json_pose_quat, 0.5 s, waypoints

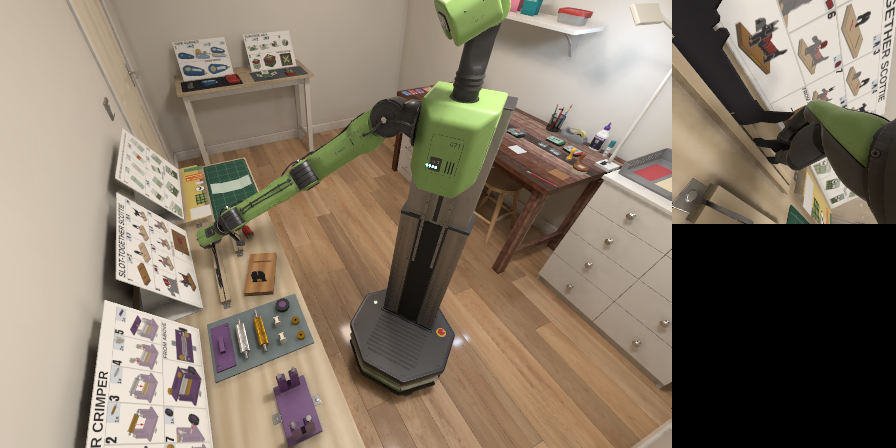R 384 -721 59, -34 -44 -83, 79 -61 0, 0, tips 15 39 124, 24 53 125, 6 52 125, -10 41 61. Base. Camera 867 105 940, -63 -36 -69, -49 87 0
{"arm": {"position": [0.384, -0.721, 0.059], "rotation": [0.129, 0.857, 0.424, -0.264], "gripper": 0.000, "thumb": [0.015, 0.039, 0.124], "index": [0.024, 0.053, 0.125], "middle": [0.006, 0.052, 0.125], "ring": [-0.010, 0.041, 0.061]}, "base": [0.000, 0.000, 0.000]}

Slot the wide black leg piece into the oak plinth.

{"arm": {"position": [0.384, -0.720, 0.074], "rotation": [0.134, 0.854, 0.422, -0.274], "thumb": [0.016, 0.053, 0.119], "index": [0.022, 0.047, 0.122], "middle": [0.006, 0.045, 0.121], "ring": [-0.010, 0.042, 0.056]}}
